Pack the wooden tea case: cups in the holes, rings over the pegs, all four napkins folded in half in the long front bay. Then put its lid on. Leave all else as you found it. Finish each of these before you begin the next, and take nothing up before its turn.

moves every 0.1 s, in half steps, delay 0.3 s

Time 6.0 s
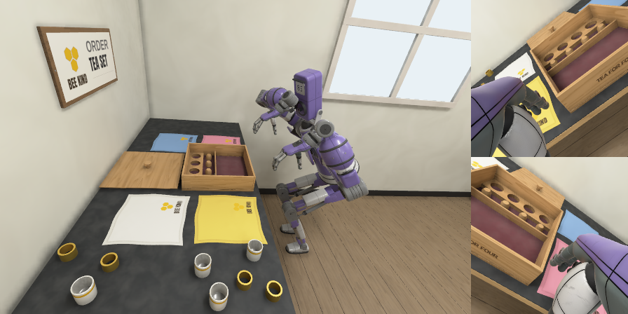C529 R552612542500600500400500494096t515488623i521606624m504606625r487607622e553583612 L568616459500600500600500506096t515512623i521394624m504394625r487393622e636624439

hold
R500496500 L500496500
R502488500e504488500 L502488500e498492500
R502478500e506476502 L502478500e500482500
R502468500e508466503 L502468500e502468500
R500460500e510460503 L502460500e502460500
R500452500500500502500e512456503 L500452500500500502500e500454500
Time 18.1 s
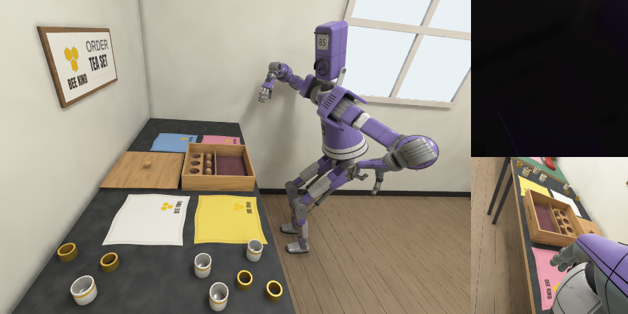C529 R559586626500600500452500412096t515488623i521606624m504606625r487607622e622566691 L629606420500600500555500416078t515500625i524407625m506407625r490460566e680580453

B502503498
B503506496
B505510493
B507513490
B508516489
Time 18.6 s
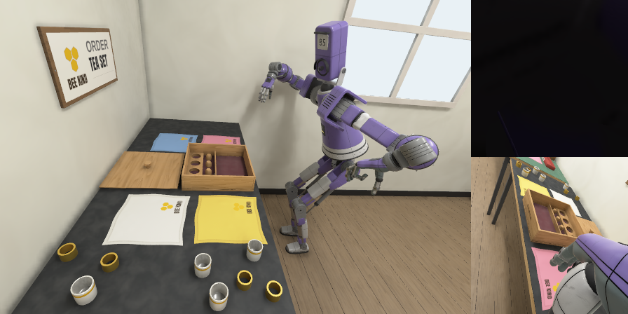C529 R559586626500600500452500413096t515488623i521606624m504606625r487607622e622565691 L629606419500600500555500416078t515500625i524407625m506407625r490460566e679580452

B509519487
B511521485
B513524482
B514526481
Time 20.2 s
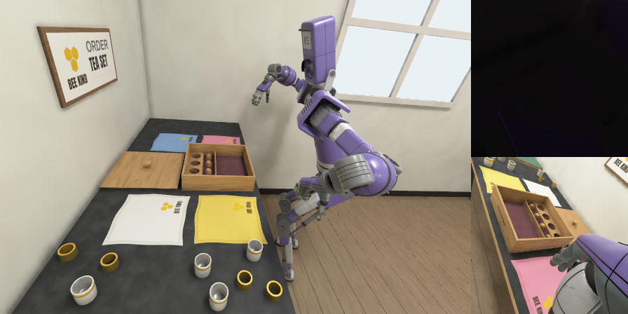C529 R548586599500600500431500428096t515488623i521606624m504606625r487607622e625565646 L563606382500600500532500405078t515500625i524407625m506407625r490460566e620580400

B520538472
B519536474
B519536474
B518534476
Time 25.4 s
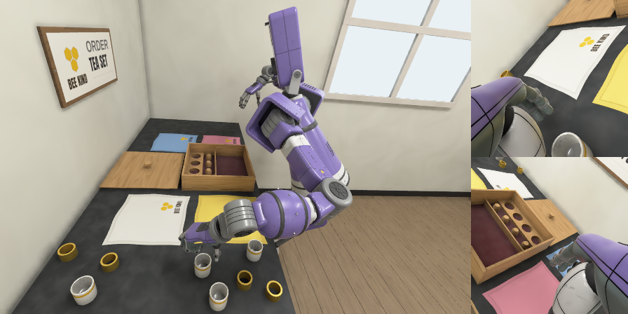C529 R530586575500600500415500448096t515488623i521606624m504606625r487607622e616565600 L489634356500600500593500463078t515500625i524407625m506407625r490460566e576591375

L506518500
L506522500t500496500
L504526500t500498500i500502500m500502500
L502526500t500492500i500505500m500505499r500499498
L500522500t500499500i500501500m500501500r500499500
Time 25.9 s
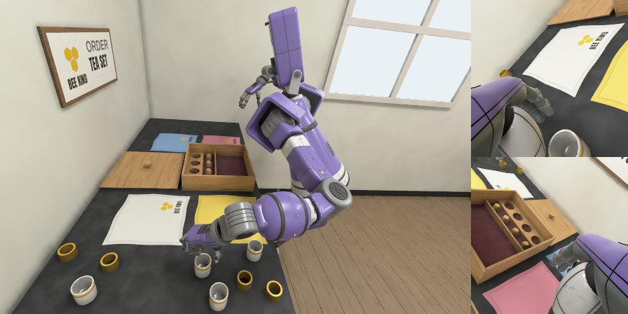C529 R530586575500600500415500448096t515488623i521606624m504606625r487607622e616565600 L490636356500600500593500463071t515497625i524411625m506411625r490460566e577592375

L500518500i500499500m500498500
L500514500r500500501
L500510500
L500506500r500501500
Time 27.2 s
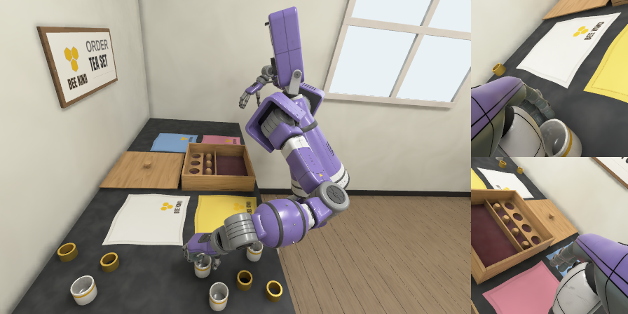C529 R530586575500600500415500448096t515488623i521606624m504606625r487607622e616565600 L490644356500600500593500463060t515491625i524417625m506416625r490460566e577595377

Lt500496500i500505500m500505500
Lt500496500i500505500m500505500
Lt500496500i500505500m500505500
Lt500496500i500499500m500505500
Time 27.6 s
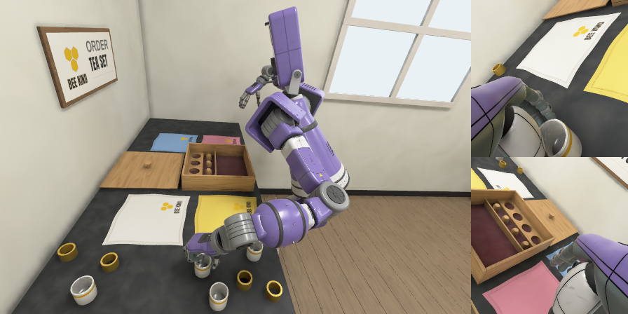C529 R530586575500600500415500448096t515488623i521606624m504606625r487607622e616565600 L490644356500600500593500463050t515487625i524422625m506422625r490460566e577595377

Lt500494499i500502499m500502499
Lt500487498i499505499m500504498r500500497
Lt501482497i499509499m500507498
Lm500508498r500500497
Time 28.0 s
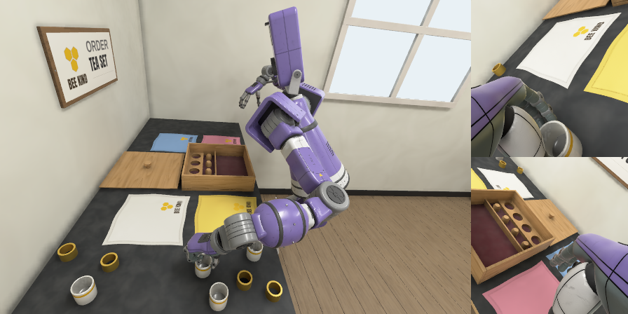C529 R530586575500600500415500448096t515488623i521606624m504606625r487607622e616565600 L490644356500600500593500463045t515485625i524425625m506425626r490460566e577595377

Lt501483497i499510499m500510498r500500497
Li499510498
Lr500500497
hold
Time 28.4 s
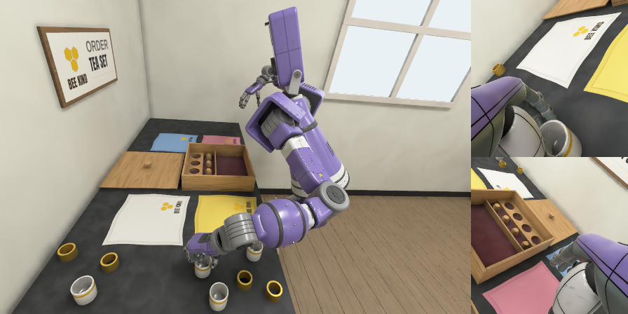C529 R530586575500600500415500448096t515488623i521606624m504606625r487607622e616565600 L490644356500600500593500463043t515483624i524426625m506425625r490460563e577595377

Lt501482497r500499497
L500492500
L502476500
L502458502r500499498e505476492
L500440506e507468490
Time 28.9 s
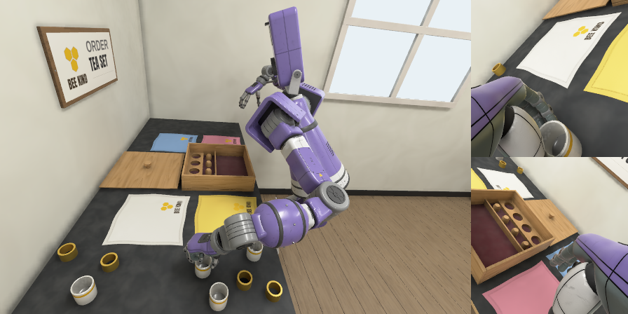C529 R530586575500600500415500448096t515488623i521606624m504606625r487607622e616565600 L490644356500600500593500463042t515484624i524427625m506426625r490460559e577595377

L497430516502504500500
L492426533502512500500r500498499
L487438547500522500500
L482450557500528500500
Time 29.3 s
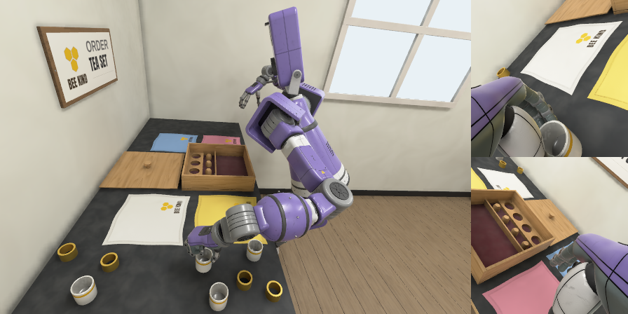C529 R530586575500600500415500448096t515488623i521606624m504606625r487607622e616565600 L490635357500600500593500463042t515484624i524427625m506426625r490458557e578591376

L482462559500530500500
L482470561502532500500
L482476559502532500500
L482482557500532500500
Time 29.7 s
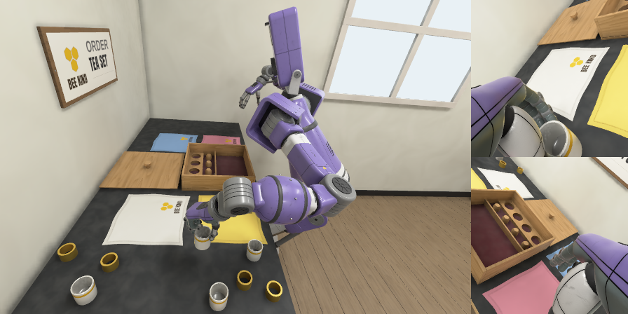C529 R530586575500600500415500448096t515488623i521606624m504606625r487607622e616565600 L488621366500600500587500450042t515484624i524427625m506426625r490456555e576586373

L482486559500532500500
L482492559502530500500
L482496561502530500500
L484500561500530500500
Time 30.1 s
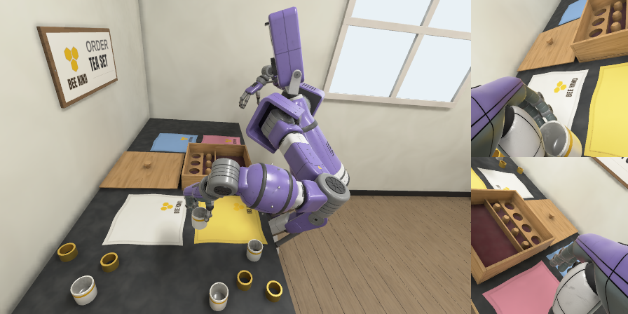C529 R530586575500600500415500448096t515488623i521606624m504606625r487607622e616565600 L483616379500600500572500430042t515484624i524427625m506426625r490456555e569584370

L484500563500532500500e457488489
L484500561500532500500
L484500561500532500500
L484498559502530500500
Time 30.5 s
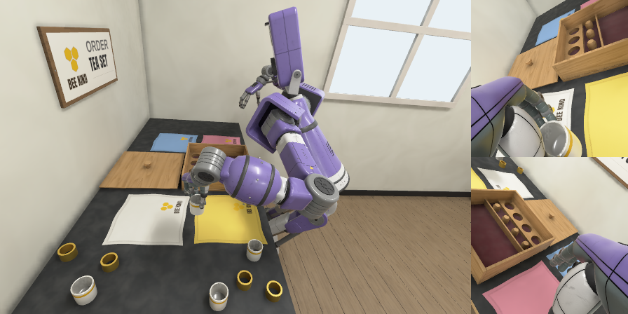C529 R530586575500600500415500448096t515488623i521606624m504606625r487607622e616565600 L479615392500600500554500416042t515484624i524427625m506426625r490456555e560584367

L484498559502530500500
L484500561500532500500
L486500561500532500500
L486500561502530500500
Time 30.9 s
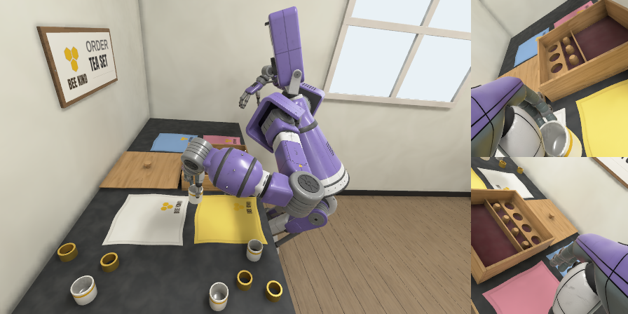C529 R530586575500600500415500448096t515488623i521606624m504606625r487607622e616565600 L476615406500600500532500405042t515484624i524427625m506426625r490456555e549581365

L484500561502530500500
L486498561500530500500
L486498561500530502500
L486500565500532502500
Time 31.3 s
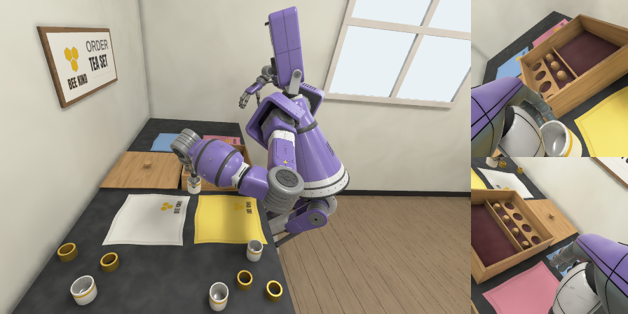C529 R530586575500600500415500448096t515488623i521606624m504606625r487607622e616565600 L472615419501600500508500400042t515484624i524427625m506426625r490456555e536578365

L486500565500532500500
L486500567502530500500
L488500567502530500500
L488500567500530500500
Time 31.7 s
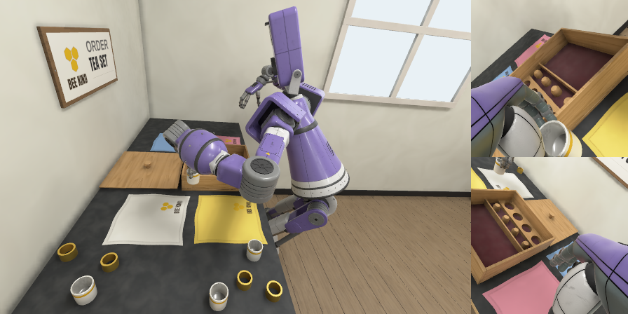C529 R530586575500600500415500448096t515488623i521606624m504606625r487607622e616565600 L469615433500600500484500401042t515484624i524427625m506426625r490456555e520573367

L488506567500530500500
L490520565500528500500
L494530559502524502500e443484546
L495532548502518502500e454494541
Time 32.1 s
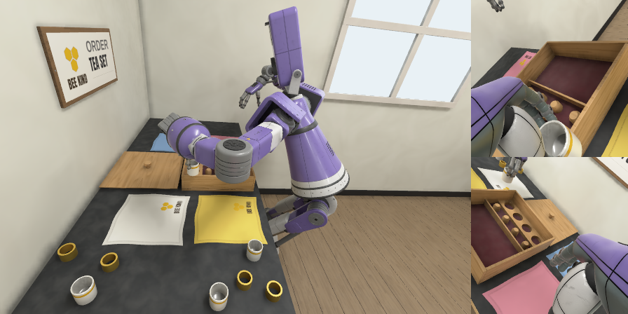C529 R530586575500600500415500448096t515488623i521606624m504606625r487607622e616565600 L466615448501600500461500408042t515484624i524427625m506426625r490456555e503564375

L496526538502514500500e462496534
L496518528500510500500e472494528
L497512516500506500500e485498517
L500506508e494500506
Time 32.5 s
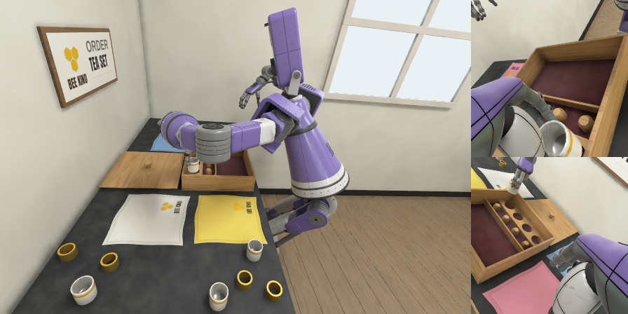C529 R530586575500600500415500448096t515488623i521606624m504606625r487607622e616565600 L464621462501600500444500417042t515484624i524427625m506426625r490456555e488559387

Le500500500
L500498500500500502500
hold
hold
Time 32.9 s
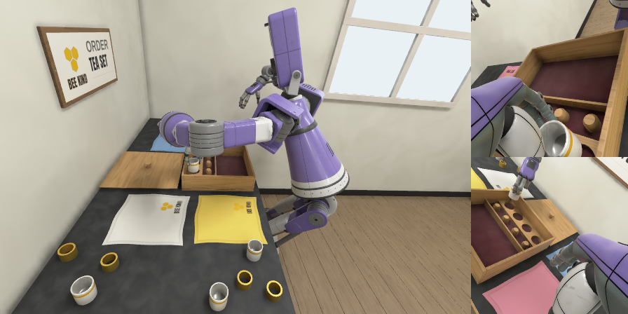C529 R529586575500600500415500448096t515488623i521606624m504606625r487607622e616565600 L463624465501600500440501420042t515484624i524427625m506426625r490456555e486559390

L500506500
L500514500
L500522500500502500500
L500528500
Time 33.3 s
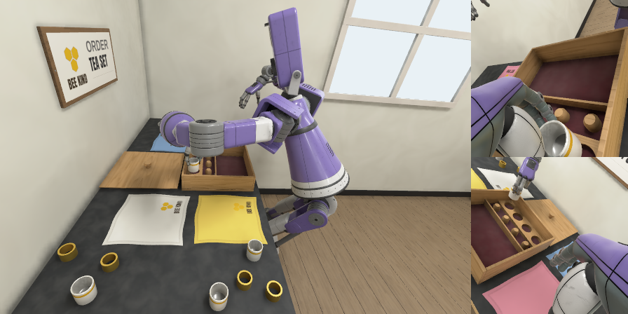C529 R530586575500600500415500448096t515488623i521606624m504606625r487607622e616565600 L463624465500600500440500420042t515484624i524427625m506426625r490456555e486559390

L500530500
L500530500
L500526500
L500522500
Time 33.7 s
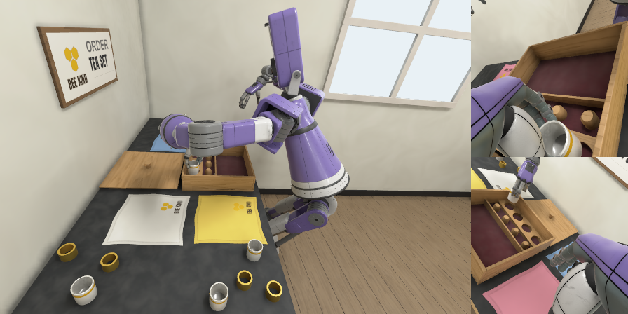C529 R530586575500600500415500448096t515488623i521606624m504606625r487607622e616565600 L463628465500600500440500420042t515484624i524427625m506426625r490456555e485559390

L500516500
L500512500
L500506500e500494500
Le500490500
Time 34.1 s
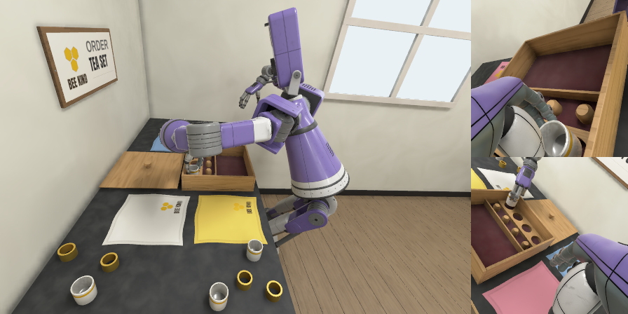C529 R530586575500600500415500448096t515488623i521606624m504606625r487607622e616565600 L463634465500600500440500420042t515484624i524427625m506426625r490456555e484561392

hold
hold
hold
hold
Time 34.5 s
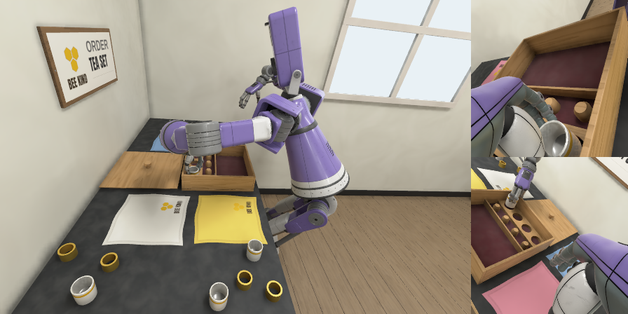C529 R530586575500600500415500448096t515488623i521606624m504606625r487607622e616565600 L463636465500600500440500420042t515484624i524427625m506426625r490456555e483560392

L500500500
L500502500
L500504500
L500506500
L500508500t502482497m500509497
L500510500
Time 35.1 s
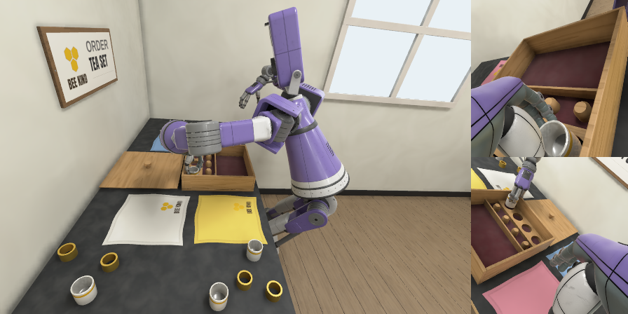C529 R530586575500600500415500448096t515488623i521606624m504606625r487607622e616565600 L463636465500600500440500420042t515484624i524427625m506426625r490456555e483560392

L500510500
L500510500
L500510500
L500510500500498500500
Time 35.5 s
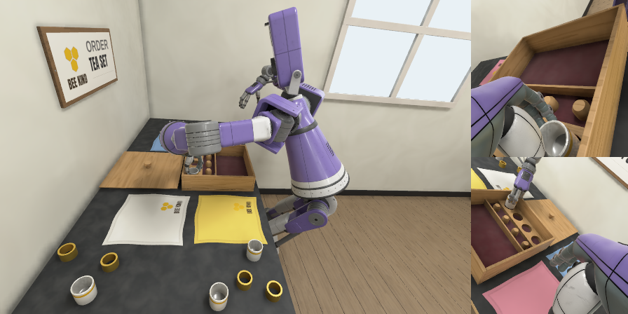C529 R530586575500600500415500448096t515488623i521606624m504606625r487607622e616565600 L463638465500600500440500420042t516484624i524427625m506426625r490456555e483560393

L500510500
L500508500
L500508500
L500508500
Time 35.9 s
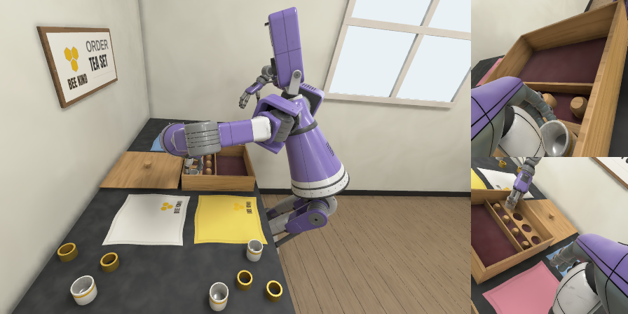C529 R530586575500600500415500448096t515488623i521606624m504606625r487607622e616565600 L463640465500600500440500420042t516484625i524427625m506426625r490456555e483561393

hold
L500500500
hold
hold
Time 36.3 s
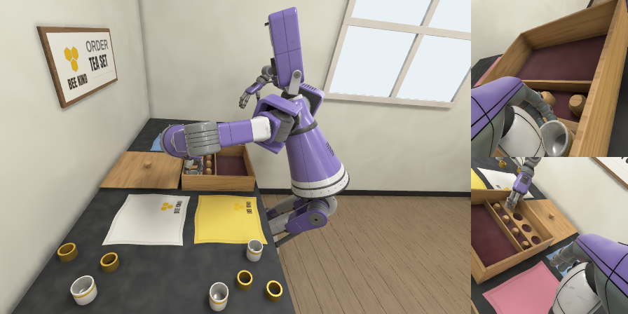C529 R530586575500600500415500448096t515488623i521606624m504606625r487607622e616565600 L463641466500600500440500420042t516484624i524427625m506426625r490456555e482561394

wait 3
L502500500t500489499i499505500m500505499
Lt500498500i500501500m500501500
Lt500501500i500499500m500499500
Lt500501500i500499500m500499500
Lt500502500i500498500m500498500
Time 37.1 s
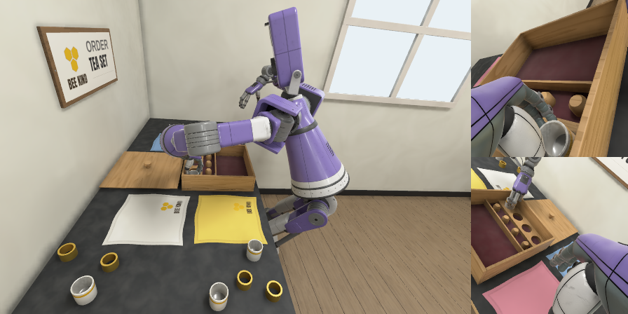C529 R530586575500600500415500448096t515488623i521606624m504606625r487607622e616565600 L463641466500600500440500420043t516484625i524426626m506426625r490456555e482561394

Lt500502500i500497500m500497500
Lt500505500i500493500m500493500r500501503
Lt500503500m500495500r500503506
Lt500501500r500503506
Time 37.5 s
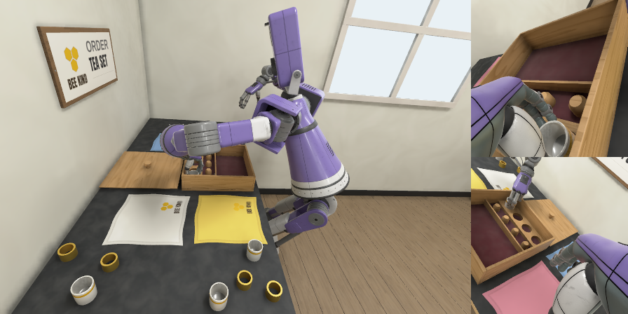C529 R530586575500600500415500448096t515488623i521606624m504606625r487607622e616565600 L463641466500600500440500420048t516487625i524424626m506423625r490456555e482561394

Lm500499500r500502506
Lr500501505
hold
Lr500500502
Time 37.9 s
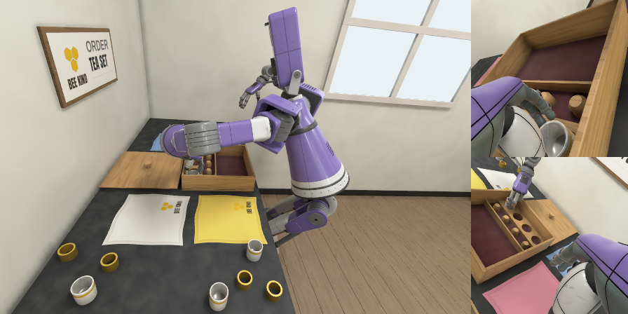C529 R530586575500600500415500448096t515488623i521606624m504606625r487607622e616565600 L463641466500600500440500420056t515490625i524418626m506418625r490459561e482561394

hold
hold
L500484500
L500466500
L500448498
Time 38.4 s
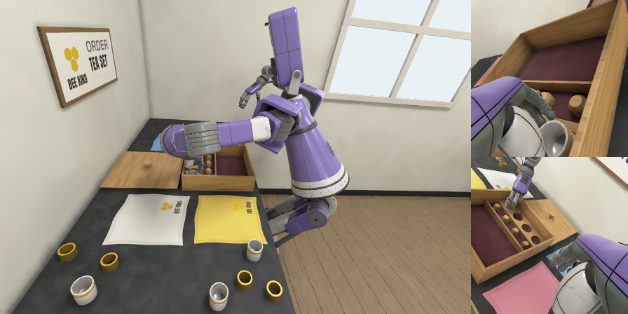C529 R530586575500600500415500448096t515488623i521606624m504606625r487607622e616565600 L463641466500600500440500420056t515489625i524418626m506418625r490460566e482561394

L504434494500498500500
L512428475500490500500
L525434454500482500500
L536456438500476500500
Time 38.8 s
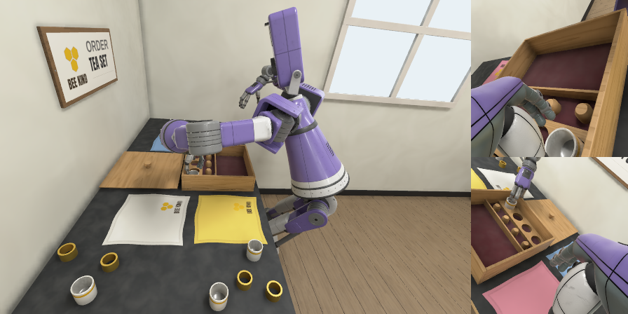C529 R530586575500600500415500448096t515488623i521606624m504606625r487607622e616565600 L463632465500600500441500420056t515489625i524418626m506418625r490460566e484560392

L544478429500470500500
L546492429500468498500
L546498429500468498500
L548502431498468498500e612558461
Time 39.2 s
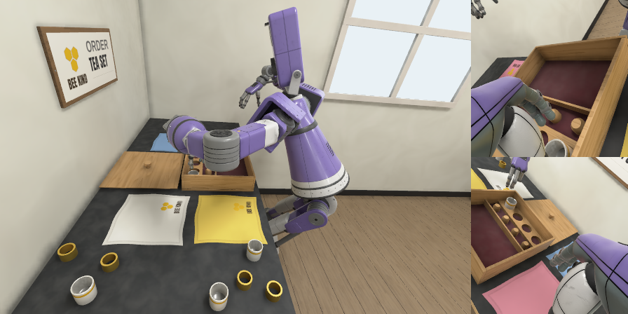C529 R530586575500600500415500448096t515488623i521606624m504606625r487607622e616565600 L470620454499600500453500411056t515489625i524418626m506418625r490460566e497561379

L550502431498468498500e618552471
L550502431500468500500e619546485
L548502433500470500500e618540495
L550502435498470498500e618532503
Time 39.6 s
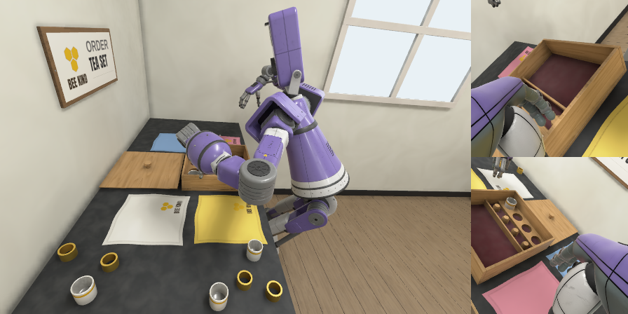C529 R529586575500600500415500448096t515488623i521606624m504606625r487607622e616565600 L480620439499600500477500403056t515489625i524418626m506418625r490460566e522576367

L550502433498468498500e617526513
L550502433500468498500e616518521
L550502433500468498500
L550502435500468500500
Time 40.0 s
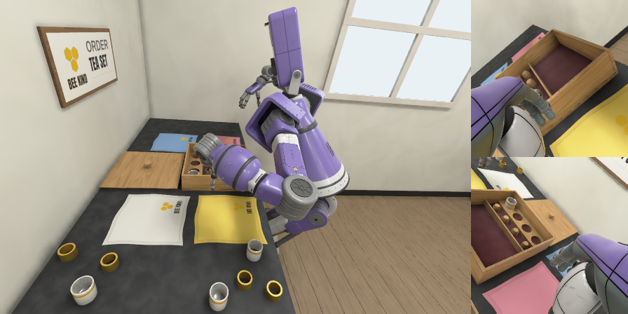C529 R530586575500600500415500448096t515488623i521606624m504606625r487607622e616565600 L492620424499600500501500400056t515489625i524418626m506418625r490460566e549585366

L550502435498468500500
L550504435498468498500
L550504433500470498500
L552504431500468500500
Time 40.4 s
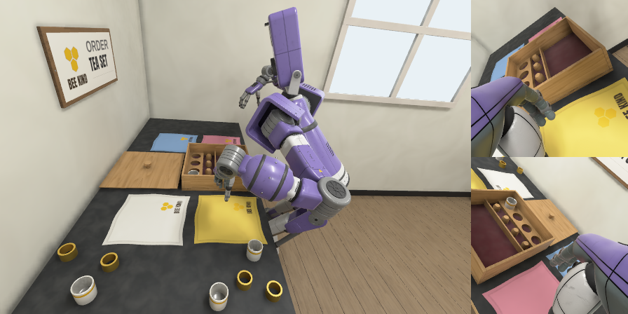C529 R530586575500600500415500448096t515488623i521606624m504606625r487607622e616565600 L503621409499600501526501404056t515489625i524418626m506418625r490460566e574589373

L550506431500468500500
L550506429500468498500
L550510429498470498500
L546524435498472498500
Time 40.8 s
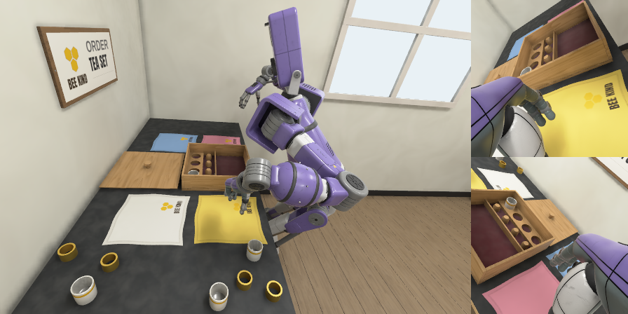C529 R530586575500600500415500448096t515488623i521606624m504606625r487607622e616565600 L516622393499600501551501414056t515489625i524418626m506418625r490460566e595590387

L539538443498476500500
L527542458500482500500
L520540467500486498500
L514532475498490498500
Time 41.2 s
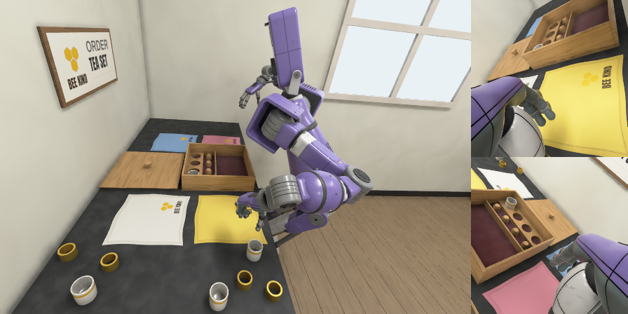C529 R530586575500600500415500448096t515488623i521606624m504606625r487607622e616565600 L525626380500600500567500426056t515489625i524418626m506418625r490460566e601589393

L511522483498494500500
L505510492
hold
L500500500
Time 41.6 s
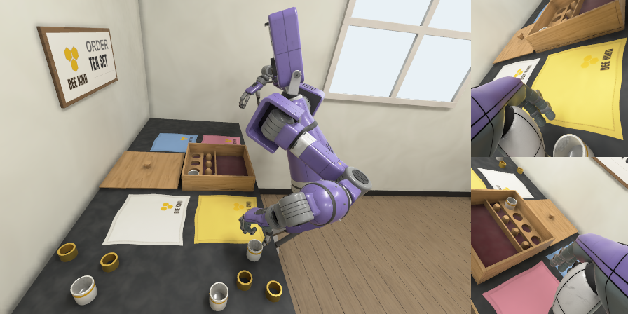C529 R530586575500600500415500448096t515488623i521606624m504606625r487607622e616565600 L529633373500600500574500433056t515489625i524418626m506418625r490460566e603593397

hold
Lt500503500i500497500m500497500
L502506500500498500500t500504500i500495500m500495500
L502510502m500496500
L502516504
L502522504
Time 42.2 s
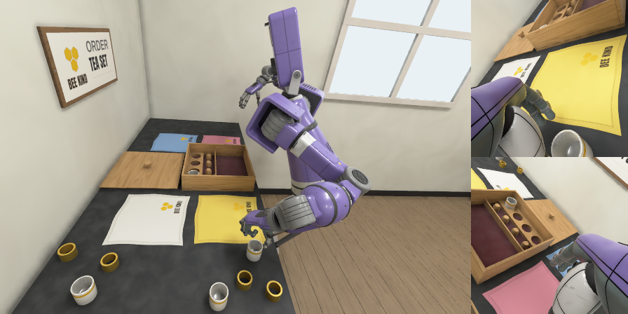C529 R530586575500600500415500448096t515488623i521606624m504606625r487607622e616565600 L530634373500600500574500433059t515490625i524416626m506416625r490460566e603593398

L502524502
L502524500
L500522500
L500518500
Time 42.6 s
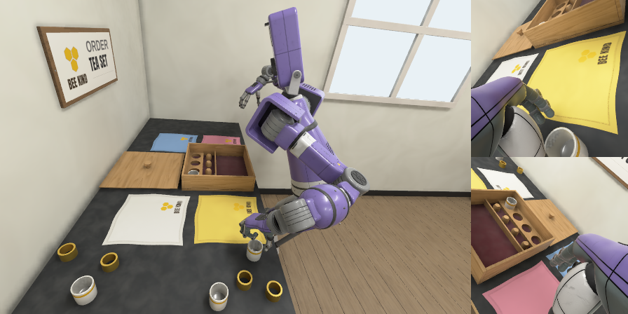C529 R530586575500600500415500448096t515488623i521606624m504606625r487607622e616565600 L531639373500600500575500434064t515493625i524413626m506413625r490460566e603595399

L500514500
L500510500
hold
hold
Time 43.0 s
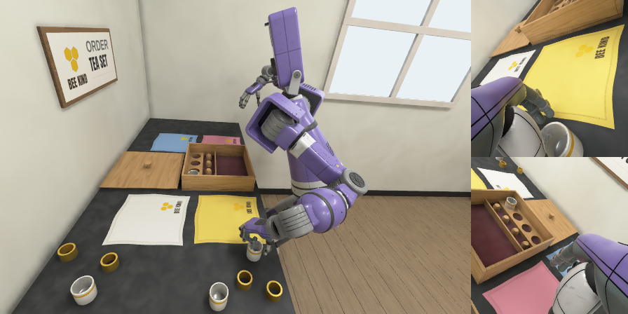C529 R530586575500600500415500448096t515488623i521606624m504606625r487607622e616565600 L531643373500600500575500434064t515493625i524413626m506413625r490460566e603597400

hold
Lt500496500i500504500m500505500
hold
Lt500496500i500504500m500505500
Lt500496500i500504500m500505500
Lt500496500i500505500m500505500
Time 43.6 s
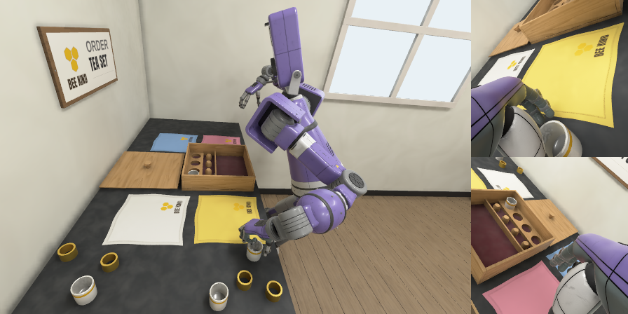C529 R530586575500600500415500448096t515488623i521606624m504606625r487607622e616565600 L531644373500600500575500434061t515491625i524415626m506416625r490460566e603597400

Li500505500m500505500
Lt499496500i500505500m500505500
Lt499496500i500505500m500505500
Lt499500500i500506500m500501500
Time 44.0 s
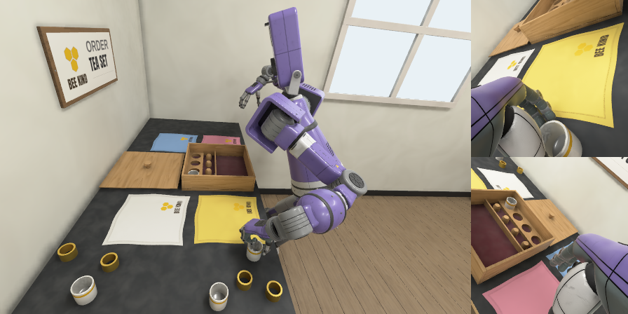C529 R530586575500600500415500448096t515488623i521606624m504606625r487607622e616565600 L531644373500600500575500434051t516487625i524420626m506421625r490460566e603597400

Li500506500
Lt500496499i500502499m500503499
Lt501487498i499503499m500506498r500500498
Lt502481497i499506499m500508498r500500497
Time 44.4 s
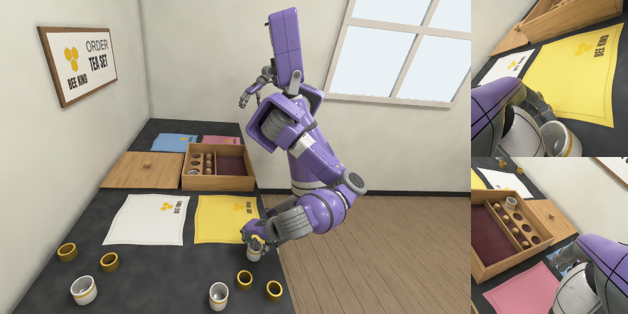C529 R530586575500600500415500448096t515488623i521606624m504606625r487607622e616565600 L531644373500600500575500434046t515486625i524426626m506425626r490460566e603597400

Lt502481497i499508499m500509498
Li499509499m500510498r500500497
Lt501482497i499509498r500500497
hold
